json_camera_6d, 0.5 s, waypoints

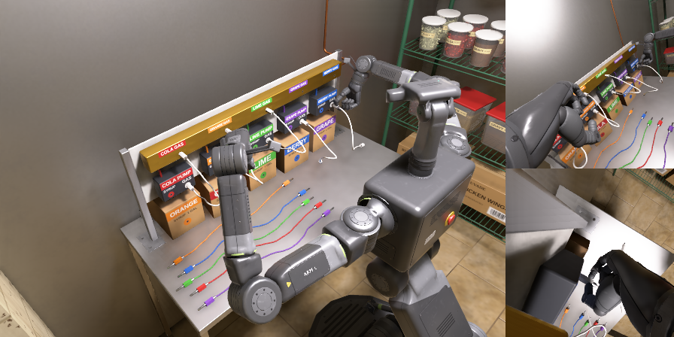R 366 -265 1670, -73 68 8, 46 40 79, 2, tips 17 34 106, 18 58 108, 6 45 62, -10 43 56, -22 42 51. L -7 -39 1051, 24 38 89, 18 89 -43, 18, tips 17 -24 106, 17 -70 107, 6 -43 74, -10 -41 66, -21 -39 59. Base. Camera 1103, -6 -76 -64
{"right": {"position": [0.366, -0.265, 1.670], "rotation": [-0.506, -0.617, 0.603, 0.458, 0.401, 0.794], "gripper": 0.002, "thumb": [0.017, 0.034, 0.106], "index": [0.018, 0.058, 0.108], "middle": [0.006, 0.045, 0.062], "ring": [-0.010, 0.043, 0.056], "little": [-0.022, 0.042, 0.051]}, "left": {"position": [-0.007, -0.039, 1.051], "rotation": [0.954, -0.261, -0.148, 0.176, 0.886, -0.428], "gripper": 0.018, "thumb": [0.017, -0.024, 0.106], "index": [0.017, -0.070, 0.107], "middle": [0.006, -0.043, 0.074], "ring": [-0.010, -0.041, 0.066], "little": [-0.021, -0.039, 0.059]}, "base": [0.000, 0.000, 0.000]}

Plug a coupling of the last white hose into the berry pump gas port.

{"right": {"position": [0.358, -0.270, 1.673], "rotation": [-0.507, -0.619, 0.599, 0.454, 0.399, 0.797], "gripper": 0.000, "thumb": [0.021, 0.061, 0.086], "index": [0.025, 0.032, 0.087], "middle": [0.006, 0.045, 0.063], "ring": [-0.011, 0.043, 0.056], "little": [-0.022, 0.042, 0.051]}, "left": {"position": [-0.008, -0.039, 1.052], "rotation": [0.953, -0.263, -0.149, 0.177, 0.885, -0.430], "gripper": 0.019, "thumb": [0.016, -0.024, 0.107], "index": [0.017, -0.070, 0.108], "middle": [0.006, -0.044, 0.074], "ring": [-0.010, -0.041, 0.066], "little": [-0.021, -0.039, 0.059]}, "base": [0.000, 0.000, 0.001]}
